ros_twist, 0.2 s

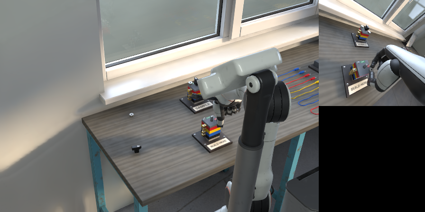R 497 -238 95, 2 -4 -100, 72 -69 4, 2, tips 21 49 154, 28 82 158, 9 63 98, -14 59 89, -30 58 79. Base. Camera -514 642 1128, 70 -41 -59, -50 -86 0

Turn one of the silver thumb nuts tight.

twist: {linear: {x: 0.000, y: 0.000, z: 0.000}, angular: {x: 0.00, y: 0.00, z: 0.00}}
gripper: {position: 0.000}
thumb: {thumb_x: 0.007, thumb_y: -0.002, thumb_z: 0.004}
index: {index_x: 0.000, index_y: 0.000, index_z: 0.000}
middle: {middle_x: 0.000, middle_y: 0.000, middle_z: 0.000}
ring: {ring_x: 0.000, ring_y: 0.000, ring_z: 0.000}
little: {little_x: 0.000, little_y: 0.000, little_z: 0.000}
cmd_vel: {linear: {x: 0.000, y: 0.000}, angular: {z: 0.00}}
